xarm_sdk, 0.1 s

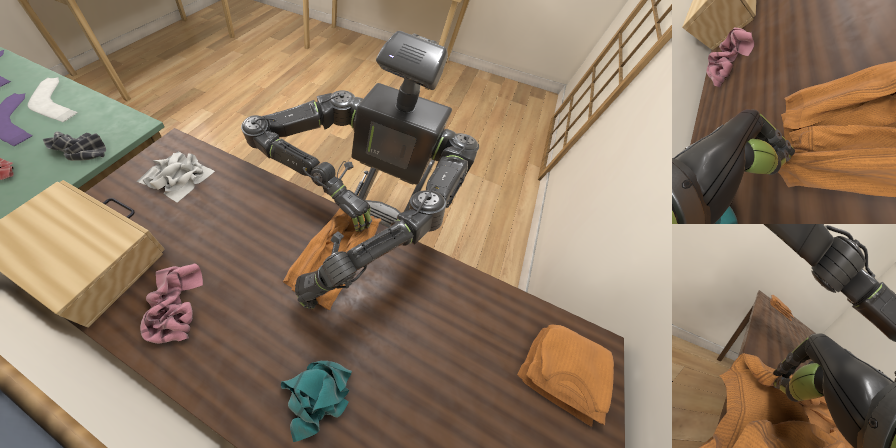R 338 38 40, 9 44 -89, 19 87 45, 0, tips 15 38 125, 22 49 125, 7 50 125, -13 47 122, -27 49 110. L 633 21 39, -9 21 -97, -39 89 23, 0, tips 13 -45 123, 21 -46 124, 4 -51 126, -12 -47 122, -27 -49 110. Base. Camera 910 190 886, -51 -23 -83, -48 88 5
right.set_servo_cartesian([337.6, 38.3, 40.2, 153.3, -0.3, 167.8])
right.set_gripper_position(0)
right.move_thumb(15.0, 37.5, 124.6)
right.move_index(21.9, 49.2, 125.3)
right.move_middle(6.8, 50.2, 124.7)
right.move_ring(-12.9, 47.3, 122.0)
right.move_little(-27.1, 49.1, 109.6)
left.set_servo_cartesian([633.0, 20.9, 39.0, 166.8, -0.2, -156.5])
left.set_gripper_position(0)
left.move_thumb(12.9, -44.9, 122.9)
left.move_index(21.4, -46.4, 124.4)
left.move_middle(3.8, -51.0, 126.4)
left.move_ring(-12.3, -46.9, 121.6)
left.move_little(-27.3, -49.2, 109.5)
base.move(0.0, 0.0, 0.0)

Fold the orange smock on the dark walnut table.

right.set_servo_cartesian([337.4, 35.9, 36.6, 152.2, -0.1, 167.9])
right.move_thumb(21.4, 80.3, 99.5)
right.move_index(17.7, 24.8, 111.8)
right.move_middle(5.2, 38.9, 118.4)
right.move_ring(-12.8, 47.9, 121.9)
right.move_little(-27.1, 49.4, 109.5)
left.set_servo_cartesian([633.1, 16.8, 35.8, 166.1, -0.1, -157.3])
left.move_thumb(20.8, -82.3, 99.5)
left.move_index(18.0, -24.9, 111.8)
left.move_middle(4.9, -35.6, 118.6)
left.move_ring(-12.3, -46.8, 121.6)
left.move_little(-27.2, -49.2, 109.5)
base.move(0.1, 0.0, 0.0)
